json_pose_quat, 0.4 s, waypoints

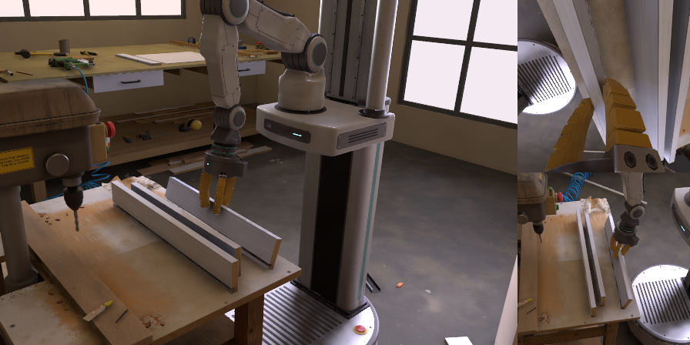R 403 39 61, 21 2 -98, 98 -1 21, 28. Camera 1085 956 599, -63 -69 -36, -75 66 3
{"arm": {"position": [0.403, 0.039, 0.061], "rotation": [0.066, 0.705, 0.701, 0.082], "gripper": 0.028}}

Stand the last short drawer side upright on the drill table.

{"arm": {"position": [0.408, 0.040, 0.063], "rotation": [0.036, 0.705, 0.707, 0.044], "gripper": 0.019}}
